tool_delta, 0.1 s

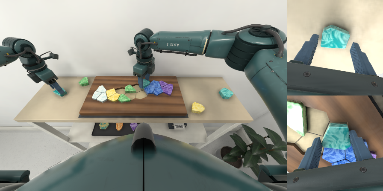R 3 370 401, 0 100 1, 52 -1 86, 51. L -437 384 368, 0 100 0, 84 0 -54, 60. Base. Head 0 50. Camera 423, 0 77 64, 100 0 0

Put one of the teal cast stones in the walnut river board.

R500500509500500500490 L500500511 B500500500
